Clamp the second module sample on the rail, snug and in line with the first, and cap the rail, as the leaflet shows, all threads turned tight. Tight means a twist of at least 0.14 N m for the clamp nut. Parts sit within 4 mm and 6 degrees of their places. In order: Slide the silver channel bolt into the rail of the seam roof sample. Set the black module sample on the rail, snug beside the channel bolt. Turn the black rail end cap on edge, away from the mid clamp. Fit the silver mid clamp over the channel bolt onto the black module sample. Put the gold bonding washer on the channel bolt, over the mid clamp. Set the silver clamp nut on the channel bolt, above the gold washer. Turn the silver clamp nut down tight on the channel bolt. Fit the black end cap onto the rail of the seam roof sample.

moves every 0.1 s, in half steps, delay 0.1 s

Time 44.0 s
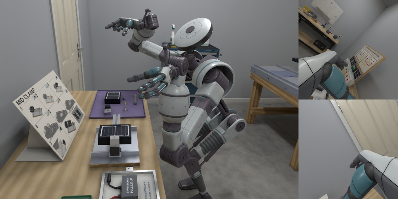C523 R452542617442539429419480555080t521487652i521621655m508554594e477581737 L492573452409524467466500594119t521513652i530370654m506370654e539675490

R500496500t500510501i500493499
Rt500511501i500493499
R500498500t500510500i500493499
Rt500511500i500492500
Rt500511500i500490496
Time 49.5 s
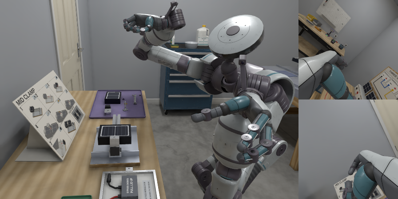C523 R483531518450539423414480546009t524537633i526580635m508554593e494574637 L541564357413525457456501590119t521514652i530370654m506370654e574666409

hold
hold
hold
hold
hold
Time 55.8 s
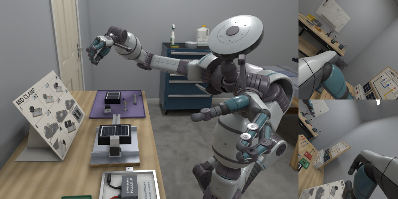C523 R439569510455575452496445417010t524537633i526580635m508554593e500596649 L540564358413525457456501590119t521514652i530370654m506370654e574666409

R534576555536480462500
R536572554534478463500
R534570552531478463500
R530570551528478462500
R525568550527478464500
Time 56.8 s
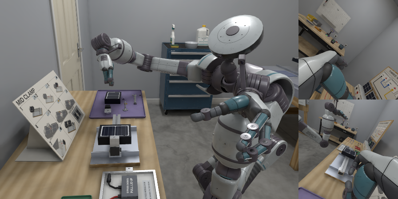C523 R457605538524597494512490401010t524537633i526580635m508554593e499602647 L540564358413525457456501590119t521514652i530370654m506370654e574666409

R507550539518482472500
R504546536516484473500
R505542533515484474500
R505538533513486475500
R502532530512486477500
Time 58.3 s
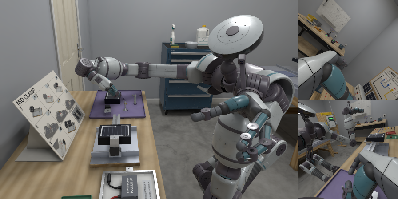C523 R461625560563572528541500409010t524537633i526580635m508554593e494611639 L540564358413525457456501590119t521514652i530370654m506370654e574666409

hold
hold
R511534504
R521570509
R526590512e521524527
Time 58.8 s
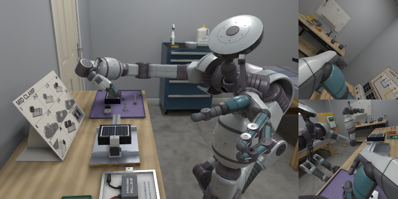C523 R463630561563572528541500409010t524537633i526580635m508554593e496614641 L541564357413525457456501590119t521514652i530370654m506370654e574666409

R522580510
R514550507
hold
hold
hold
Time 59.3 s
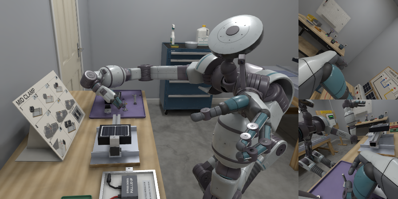C523 R467643563563572528541500409010t524537633i526580635m508554593e499617644 L540564358413525457456501590119t521514652i530370654m506370654e574666409

R507508502
R512516505500498500500
R515518505
R515516505
R515516505
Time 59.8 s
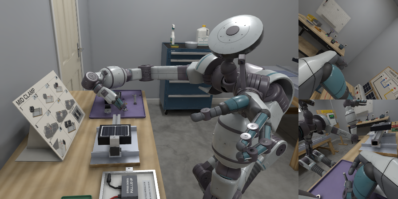C523 R469646563563572529542500409010t524537633i526580635m508554593e501618646 L540564358413525457456501590119t521514652i530370654m506370654e574666409

R514516507
R508510503
R501504502498500501500
R500500500
hold
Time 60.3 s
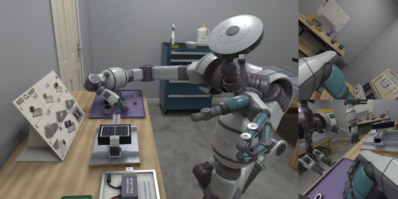C523 R471649564563573528542500409010t524537633i526580635m508554593e502618648 L540564358413525457456501590119t521514652i530370654m506370654e574666409

Rt500502500i500499500
Rt500505500i500495500
hold
Ri500495500
Rt500502500i500495500
Rt500502500i500495500
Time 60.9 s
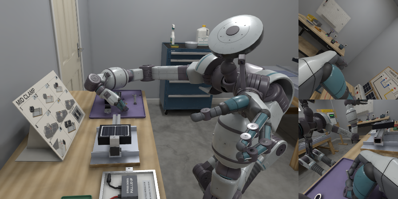C523 R471649564563573528542500409002t524542633i527575635m508554593e502618648 L540564358413525457456501590119t521514652i530370654m506370654e574666409

Rt500503500i501495500
Rt500503500i501495500
Rt500504500i501495500
Rt500500499i500499499
Rt500502498i500498498m500500498
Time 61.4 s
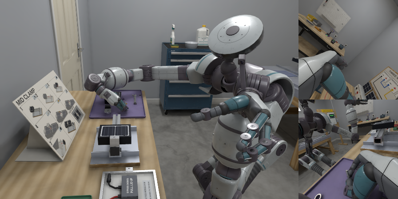C523 R471649564563573528542500409000t524544634i528568636m508554593e502618648 L540564358413525457456501590119t521514652i530370654m506370654e574666409

Rt501503497i501497497m500499496
hold
Rt501504499m500500496
Ri500497499m500500496
Rm500500496
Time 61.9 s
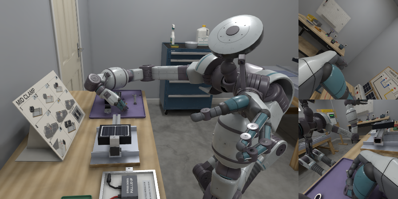C523 R471649564563573528542500409000t524545632i528568634m508554588e502618648 L540564358413525457456501590119t521514652i530370654m506370654e574666409

Rm500500496
hold
R500492500i500496499m500500496
R500484500500502500500
R497474497500514500500m500500496
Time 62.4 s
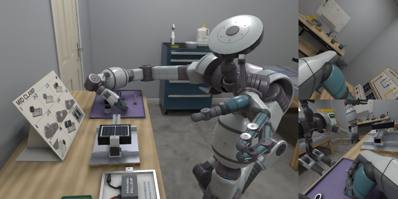C523 R471648564563573528542500409000t524545633i527568635m509554582e502618648 L540564358413525457456501590119t521514652i530370654m506370654e574666409

R498470494500526500500
R496472493500534500500m500501498
R497478490500538500500e527478540
R494482487500540500500
R494482484498542501500
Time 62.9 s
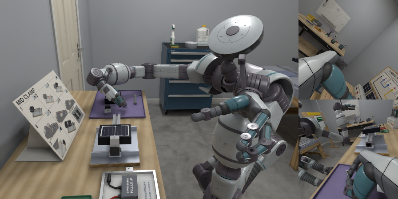C523 R471641562568573512517500401000t524545633i527568636m509555579e508614657 L540564358413525457456501590119t521514652i530370654m506370654e574666409

R493482480498542501500
R493484477500540500500
R495484473499540498500
R494484471498540501500
R494484468498542501500
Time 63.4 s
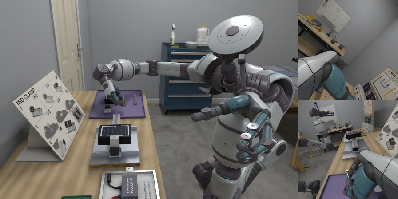C523 R469637554568572487481500402000t524545633i527568636m509555579e515611665 L540564358413525457456501590119t521514652i530370654m506370654e574666409

R495484467498542501500
R494484466498540501500
R494486466498540501500
R496486461498542501500e526478525
R496486461500542500500e525478523
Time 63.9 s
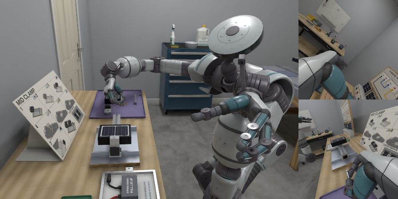C523 R467633545558573464448500415000t524545633i527568636m509555579e522607672 L540564358413525457456501590119t521514652i530370654m506370654e574666409

R496486461498540501500e520484517
R496490461498540501500e517486514
R496492461500542500500
R496490461500542500500
R499492462500540503500
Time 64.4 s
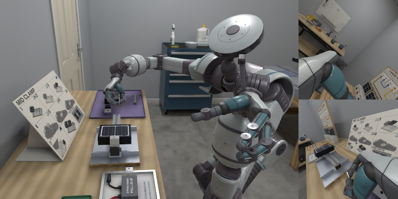C523 R465629534542572445421500439000t524545633i527568636m509555579e525603675 L540564358413525457456501590119t521514652i530370654m506370654e574666410

R500494463500540503500
R500494463501540502500
R501496465500542500500
R500496466498542501500
R501498467500540503500
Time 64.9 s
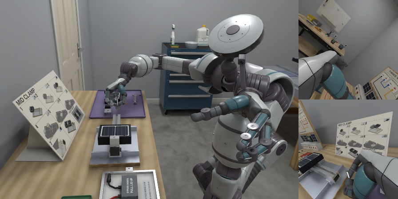C523 R464628524520572434404500471000t524545633i527568636m509555579e523603673 L540564358413525457456501590119t521514652i530370654m506370654e574666410

R502502462501536502500e460512466
R502504459501530502500
R500502469500518500500
R501500483500508500500
R501500492
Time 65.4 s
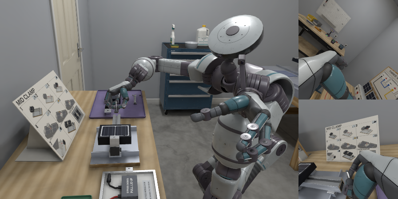C523 R463628515503572431400500495000t524545633i527568636m509555579e515606666 L540564357413525457456501590119t521514652i530370654m506370654e574666409

R503500492
R501500492
hold
R499500496
hold
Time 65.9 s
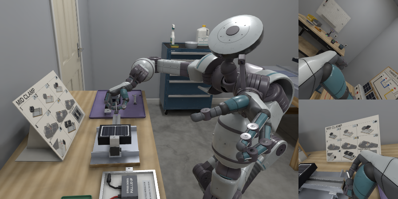C523 R464628514503572431400499496000t524545633i527568636m509555579e513607664 L540564358413525457456501590119t521514652i530370654m506370654e574666409

hold
hold
R503500497
R503500495500502500500
R505502493502502499500
R506502492502502499500
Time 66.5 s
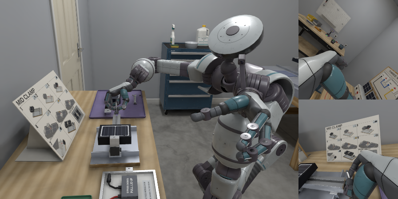C523 R464628513502572431400500496000t524545633i527568636m509555579e512608663 L540564358413525457456501590119t521514652i530370654m506370654e574666409

R505502493502502499500i501496498m500501500
R505500493500502497500
hold
hold
hold
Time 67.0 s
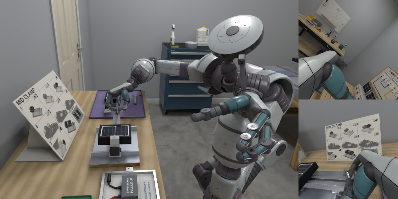C523 R465629511503573431400501498000t524545633i528568636m509556579e511608661 L540564358413525457456501590119t521514652i530370654m506370654e574666409

R500502497
R499502496
R500502494
R500500494500502500500
hold
R500500497
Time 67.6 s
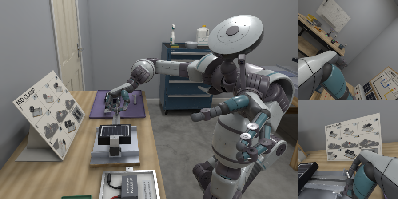C523 R465629510502573431400501498000t524545633i528568636m509556579e510609660 L540564358413525457456501590119t521514652i530370654m506370654e574666409

hold
R500502500
R500502500
hold
R500502497
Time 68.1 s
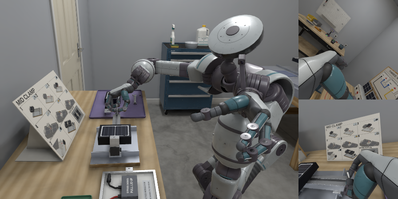C523 R465629510502573431400501498000t524545633i528568635m509556579e510609660 L540564358413525457456501590119t521514652i530370654m506370654e574666409

hold
R500502497
R500502497
hold
R500502497
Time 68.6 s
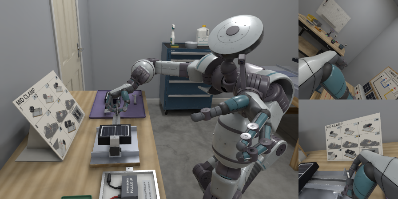C523 R465629509502573431400501498000t524545633i528568635m509556579e509609660 L541564358413525457456501590119t521514652i530370654m506370654e574666409

hold
hold
R499500496
R499500493
R500502487
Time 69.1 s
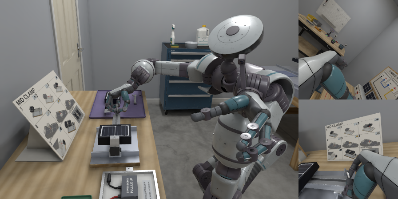C523 R465629508502573431400501498000t524545633i528568635m509556579e509609659 L541564358413525457456501590119t521514652i530370654m506370654e574666409

R501502486
R500502482
R502502477
R502502472
R504500465e475502468
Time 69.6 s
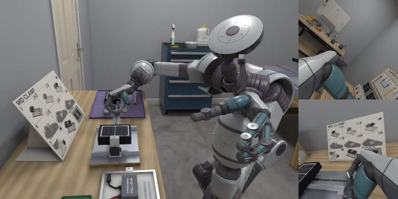C523 R466629504502573431400501498000t524545633i528568635m509556579e505611654 L540564358413525457456501590119t521514652i530370654m506370654e574666409

R505500456
R505500448
R506502439
R507500434
R508500430e459510427
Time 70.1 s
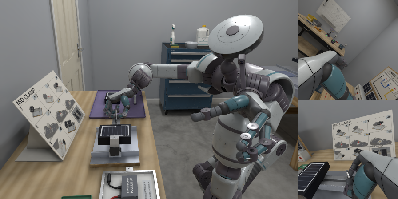C523 R467629490502573431400501498000t524545633i528568635m509556579e496614640 L540564358413525457456501590119t521514652i530370654m506370654e574666409

R508500427500500500500e460506426
R507500428e465508425
R508500433e470510428
R507500449
R504500468
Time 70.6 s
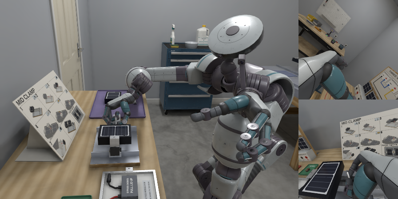C523 R469629473502573432400502498000t524545633i528568635m509556579e488616622 L540564357413525457456501590119t521514652i530370654m506370654e574666409

R503500479
R503500482
hold
R500500494
hold
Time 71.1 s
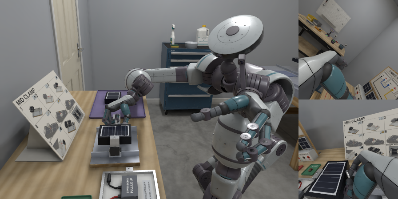C523 R469629469502573431400501498000t524545633i528568635m509556579e486617618 L540564358413525457456501590119t521514652i530370654m506370654e574666409

hold
Rt500502499i500497498
Rt500501500i500499500
Rt500499500i500501500
hold
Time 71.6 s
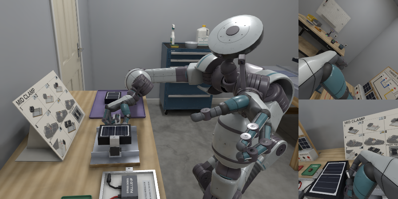C523 R469629469502573431400501498000t524544633i527569636m509556579e486617618 L540564358413525457456501590119t521514652i530370654m506370654e574666409

Rt500499500i500501500
Rt500499500i500501500
Rt501496500i500503500
Rt501493500i499509499m500499504
Ri498510499m500500507
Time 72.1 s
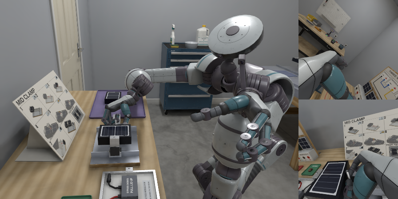C523 R469629469502573431400501498003t524540633i527573635m509555580e486617618 L540564358413525457456501590119t521514652i530370654m506370654e574666409

Rt500497500i499506500m500500507
Rm500500508
Rm500500506
Rm500499506
hold
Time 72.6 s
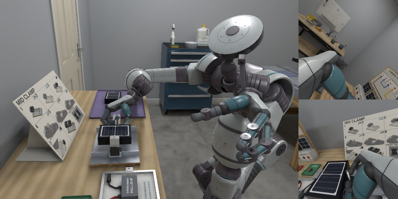C523 R469629469502573431400501498009t524537633i526579635m509555591e486617618 L540564358413525457456501590119t521514652i530370654m506370654e574666409

hold
R498494510
R497486521
R498480528
R499480527
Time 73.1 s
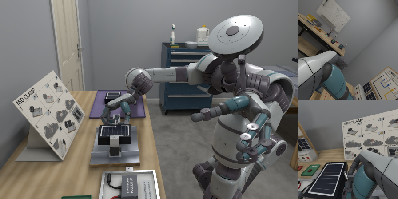C523 R469627472502573431400501498009t524537633i526579635m509554593e487616622 L540564358413525457456501590119t521514652i530370654m506370654e574666409

R499488517
hold
hold
hold
R500498500
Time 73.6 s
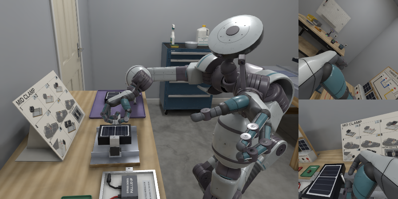C523 R469625474502573431400501498009t524537633i526579635m509554593e488615624 L540564358413525457456501590119t521514652i530370654m506370654e574666409

R500492500e502506496 L501492502e488494510
R500482500e505520490 L501482502e472482526
R500472500e508526485 L501472502e466470534
R500464500e511520482 L500464500e467460536
R500454500e511508482 L502454499e468450533
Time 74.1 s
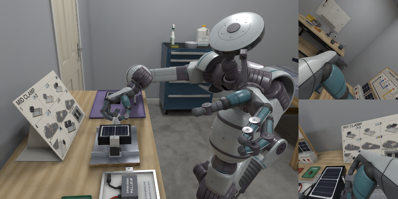C523 R469620474502573432400501498009t524537633i526579635m509554593e489619621 L541559358413525458457501590119t521514652i530370654m506370654e568660415

R502444499e511502480 L503444500e465440530
R500442500e510496478 L501440502e467436526
R500448500e510488484 L501446502498500501500e475442524
R500454500e508484488 L500454500e483452523
R500460500e511482491 L500460500e489456520
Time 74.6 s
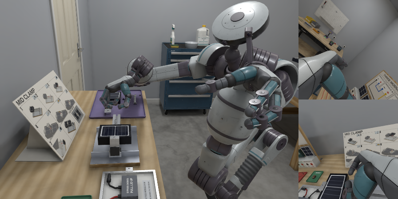C523 R469605474502573431400501498009t524537633i526579635m509554593e492617616 L541545358413524458457501590119t521514652i530370654m506370654e560645422

R500456500500500503500e511480491 L500456500e487452522
R502456499e509478489 L500454500501498502500e487450522
R500454500e511476491 L502454499e490450522
R500456500e511474491 L502456499e491450523
R500454500e512472490 L503454500e490448525
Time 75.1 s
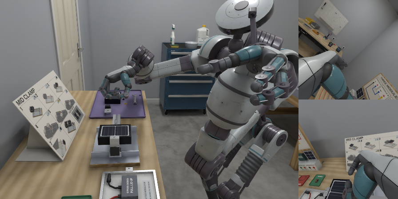C523 R469593474502573431400500498009t524537633i526579635m509554593e495610614 L541532358413523457456500590119t521514652i530370654m506370654e557631427

R500452500e512472490 L501454502e491448526
R500454500e513470491 L501454502e492448528
R501456502e515470493 L500456500e495450531
R503456500e518470493 L500454500e495448534
R502454499e521470490 L500454500500500500500e494446536
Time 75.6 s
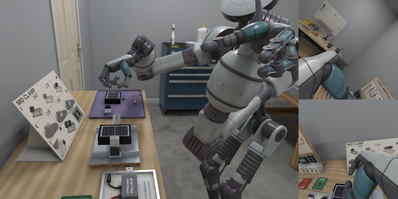C523 R469581474502573431400500498009t524537633i526579635m509554593e498602611 L541520358413524457456500590119t521514652i530370654m506370654e555617434

R500454500e522472489 L501452502e494442539
R500460500e525476489 L500460500e498446544
R500466500e531478490 L499464498e500450550
R500478500e534480494 L496476498e507458554
R500492500500500497500e531498490 L496490498500500497500e503470550
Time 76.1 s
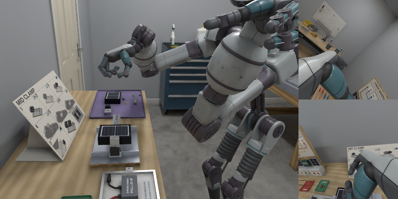C523 R469571474502573431400500498009t524537633i526579635m509554593e505596609 L541510358413523458456501590119t521514652i530370654m506370654e555603446

R499506498e523518483 L493504498e494484536
R497512500e511522485 Le492496518
hold
hold
hold
